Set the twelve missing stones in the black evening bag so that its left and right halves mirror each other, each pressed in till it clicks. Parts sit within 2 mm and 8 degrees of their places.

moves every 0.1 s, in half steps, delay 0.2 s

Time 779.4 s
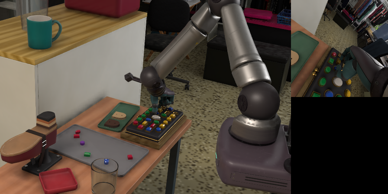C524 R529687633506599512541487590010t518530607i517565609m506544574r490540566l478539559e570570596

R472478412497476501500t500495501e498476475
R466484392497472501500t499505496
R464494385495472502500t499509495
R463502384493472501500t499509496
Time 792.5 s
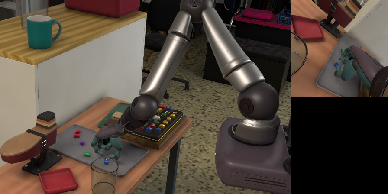C524 R486694553500600500410500543010t518529607i517565608m506543574r490541566l479539560e548574586

hold
hold
R503514499
R503526499
R503530499
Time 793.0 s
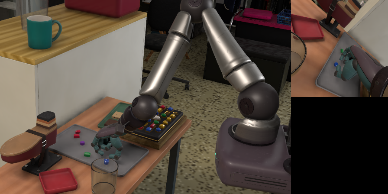C524 R486694553500600500410500543010t518529607i517565608m506543574r490541566l479539560e548574586

R500524500
hold
hold
R503500499
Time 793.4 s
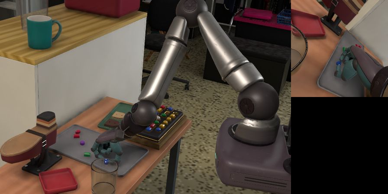C524 R486699553500600500410500543010t518529607i517565608m506543574r490541566l479539560e545578587

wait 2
Rt500504499i501495500
hold
Rt500503500i501495500
Rt500502500i500495500
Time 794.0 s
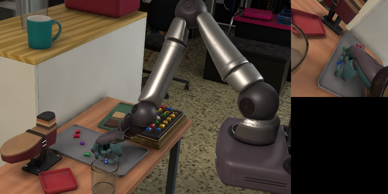C524 R486700553500600500410500543007t518531606i518562608m506543574r490541566l479539560e545579588

Rt500498500i500499500
Rt500501498i500498498m500500499r500500499l500500499
Rt500502498i500497498m500500497r500500497l500500497
Rt500504499i500496498
R505492504i501495498m500500497r500500497l500500497
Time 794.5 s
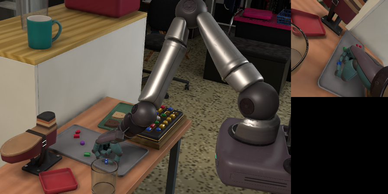C524 R486700553500600500410500543005t518532606i518559608m506543573r490541566l479539560e545578588

R509478510t500501500i501496499m500500497r500500497
R524462530m500500497r500500497l500501498e548460505
R543450557m500500497r500501498l500501498e580444510
R562450583t500502498i500497498r500501498
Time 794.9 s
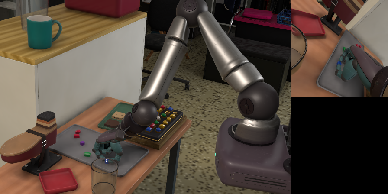C524 R487698554500600500410500543004t518532607i518559608m506544569r490541562l479539556e546577587

R572456596
R577464600
R577472600e613460505
R579476601e611470504
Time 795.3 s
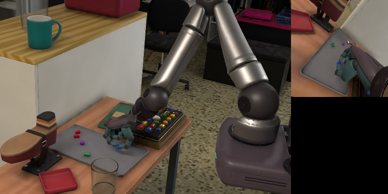C524 R496690566500600500410500543004t518533606i518559608m506544567r490541559l478540554e562567589

R577478600
R579480601
R579484601
R578486603
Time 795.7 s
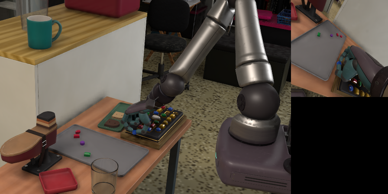C524 R509685584500600500410500543004t518533606i518560608m506544567r490541559l478540554e582560589

R578488603
R578488603
R578490603
R578492603
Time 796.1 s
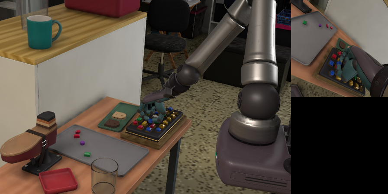C524 R523683602500600500410500543004t518533606i518560608m506544567r490541559l478540554e598558588

R578494603
R574500597
R565504587
R548512562t500501499
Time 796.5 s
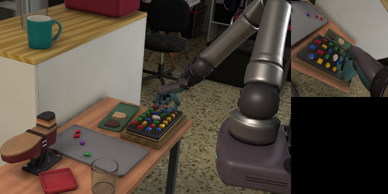C524 R536682621500600500410500543004t518533606i518560608m506544567r490541559l478540554e611560588

R527520533
R509524510
R500518500
R498510499
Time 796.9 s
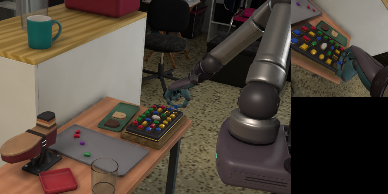C524 R546683633500600500410500543004t518533606i518559608m506544567r490541559l478540554e618565590

hold
R501502498
hold
hold
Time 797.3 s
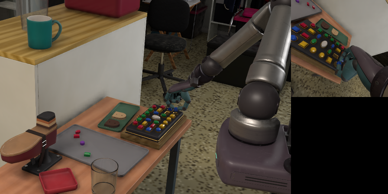C524 R546686634500600500410500543004t518533606i518559608m506544567r490541559l478540554e618567592

hold
hold
R499498497
R497498497
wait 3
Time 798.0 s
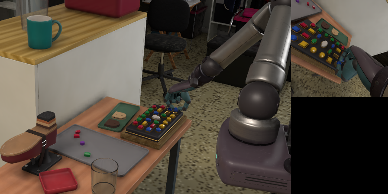C524 R546686633500600500410500543004t518533606i518559608m506544567r490541559l478540554e618567592

R502506496
R502514494
R502516494
R502514496
R499508497
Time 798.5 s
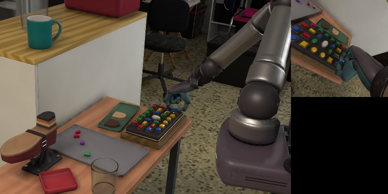C524 R546687633500600500410500543004t518533606i518559608m506544567r490541559l478540554e619567593

hold
hold
hold
Ri500498499
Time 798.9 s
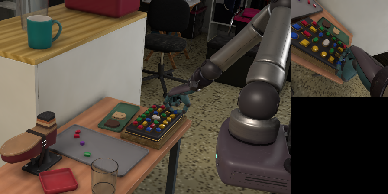C524 R546689633500600500410500543004t518533606i518559608m506544567r490541559l478540554e619569594

Rt500501500i500499500
Rt500498500i500502500
Rt500495502i499504500
Rt500496501
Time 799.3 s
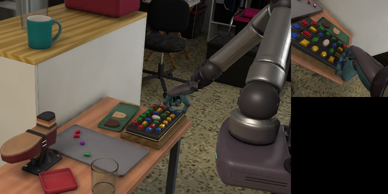C524 R546689633500600500410500543004t518533606i518560608m506544567r490541559l478540554e619569594

Rt500499500i500503500m500500503r500500502l500500502
Rm500500505r500500503
Rm500500506r500500503
R500494500t500500499r500500503l500500502
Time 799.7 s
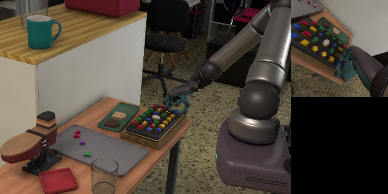C524 R546689633500600500410500543010t518529607i518564608m506543568r490541560l478540555e619569594

R500484500m500500503
R492482503r500500502l500500502
R476486509
R471498512r500499501
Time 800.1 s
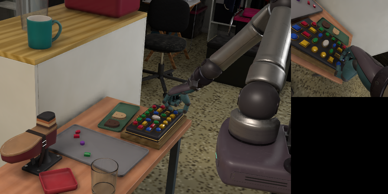C524 R546688633500600500410500543009t518529606i518564608m506543574r490541564l478540557e619568594

R479508508r500499501
R496518500r500499501l501499501
R506528496
R511528494
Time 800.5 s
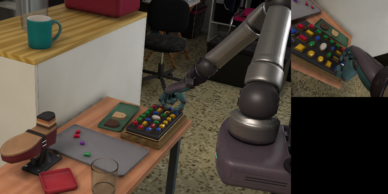C524 R542688635500600500410500543009t518529606i518564608m506543574r490540565l478540558e615568595

hold
Rt500497505
Rt500495507
Rt500493508
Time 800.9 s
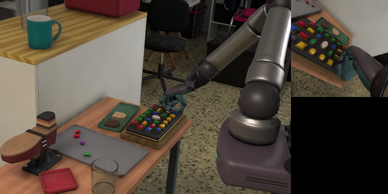C524 R543689634500600500410500543005t517533601i518564608m506543574r490540566l479539559e616569596

Rt500492509
R500512500t500489509i500502500
R496504500t500487509
R489496500499498502500t500486509
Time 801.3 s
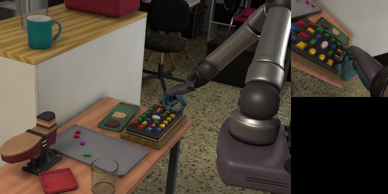C524 R543689634501600500410500543006t517533602i518564608m506543574r490540566l479539559e615569596

R483492493499496502500t500487508
R464488478499490502500t500489506i499501500
R429486459499484502500
R396490443499478502500t502496501
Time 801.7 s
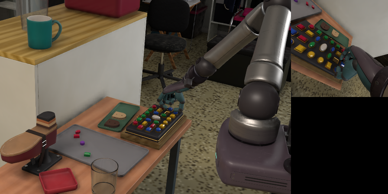C524 R540687634500600500409500542015t516524609i518566608m506543574r490540566l479539559e614568595

R381492438500476500500t501505496
R377498437500474500500t500508495
R379500437502474501500t500507496
R379504437502474501500
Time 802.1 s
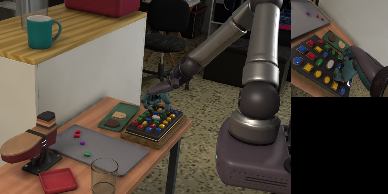C524 R523686625500600500404500530019t518521609i517567608m506543574r490540566l479539559e603567596

R379506437502474501500t500502499
R379508437500474500500e394514498
R380510436499474502500e395518492
R381512438499474502500e394522487
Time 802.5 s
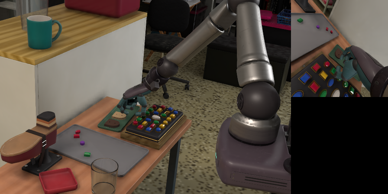C524 R501687614500600500401500514013t517527606i517567608m506543574r490540566l479539559e586568597

R382514436500474500500e398528485
R381514438500474500500e399532483
R382514436500474500500
R390516442501476503500
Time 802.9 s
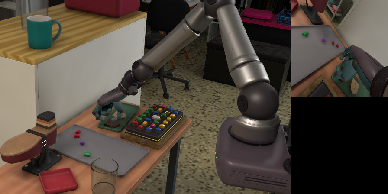C524 R479689603500600500400500498013t517527606i517567608m506543574r490540566l479539559e567571596

R406516449501478503500
R429516463501482503500
R453514473500486500500
R474510485
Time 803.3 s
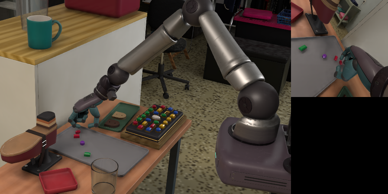C524 R460692594500600500401500483013t517527606i517567608m506543574r490540566l479539559e550578592

hold
R498500499
hold
hold
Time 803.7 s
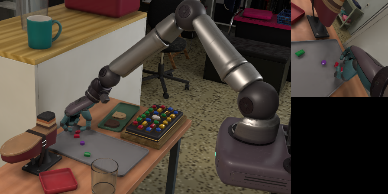C524 R456694591500600500402500478013t517527606i517567608m506543574r490540566l479539559e545582591

hold
hold
R502498501
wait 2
R503512499
R503526499
R503532499
R503524499
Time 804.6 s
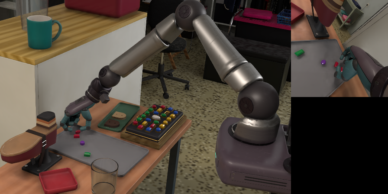C524 R456695591500600500402500478013t517527606i517567608m506543574r490540566l479539559e545582591

R503512499
hold
hold
hold
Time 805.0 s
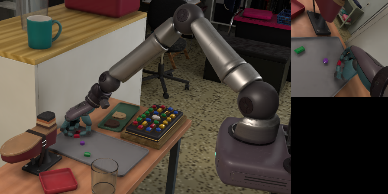C524 R456699591500600500402500478013t517527606i517567608m506543574r490540566l479539559e544585593

Rt500504500i501494499
hold
Ri501495500
Rt500502500i500495500
Rt500499499i500499499
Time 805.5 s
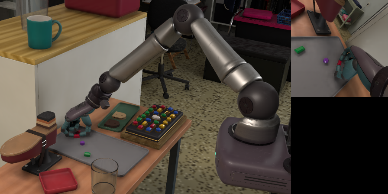C524 R456700591500600500402500478008t517530606i518563608m506543574r490540566l479539559e544586593

Rt500501498i500497498m500500498r500501498l500500499
R502498501m500500497r500500497l500500497
R506488502500506500500t501504499i501496499m500500497
R515474506500514500500t501504499i501495498m500500497r500500497l500500498
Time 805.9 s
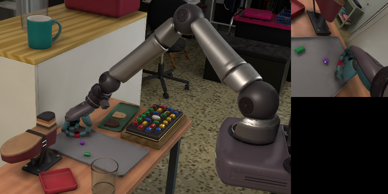C524 R456700591500600500402500478008t517530606i518561607m507543573r490541565l479539558e544586593

R535462515502532501500t500505499i501494498m500500497r500500497l501501498
R558456527502550501500t500506497i501493497m500500497l501501498
R576458535500562500500t500507497m500500497r500500497l500501498
R583466540500566500500
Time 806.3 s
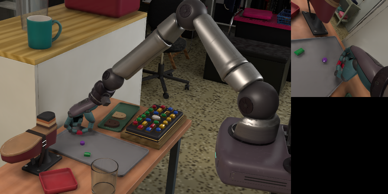C524 R459695593500600500400500490007t518530607i518561608m507543569r491540561l479540555e546581591

R585474541500568500500m500500497r500501497l500500498
R587478541500568500500
R587480541500566500500i501493497m500500497r499501498l500501498
R589482542501566498500
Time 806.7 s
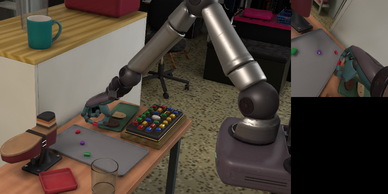C524 R473690600500600500405500531007t518531607i518561608m507543566r491541558l479540553e551568583

R589484542501566498500
R589484542501566498500m500502499r500502499e486470431
R588486544500566500500e484478435
R589490542501566498500e476484433
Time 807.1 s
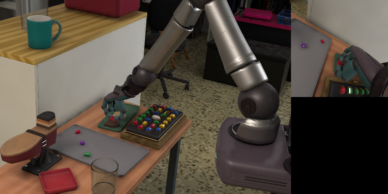C524 R489687608500600500425500566007t518531607i518561608m507544563r490541556l478542551e552560572

R589492542501566498500e467492429
R587490541501566498500
R586490543503566499500
R586492543503566499500
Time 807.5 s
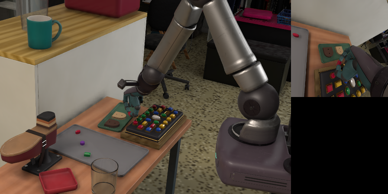C524 R504685615500600500457500590008t518531607i518561608m507545563r490543556l478542551e549556561

R589496542501566498500
R590496543498566499500
R589496542498566499500
R587496541500566500500
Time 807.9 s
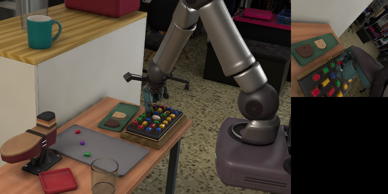C524 R519683623500600501497499600008t518531607i518561608m507545563r490543556l478542551e546556555

R578498536500558500500
R567498531500546500500
R544508519500528500500
R522518509
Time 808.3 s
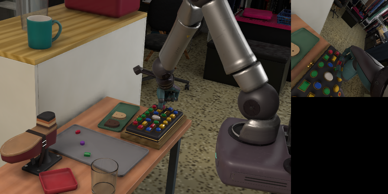C524 R534683630499600500534500594008t518531607i518561608m507545563r490543556l478542551e549556561

R507520503501504498500
R502514501
hold
hold
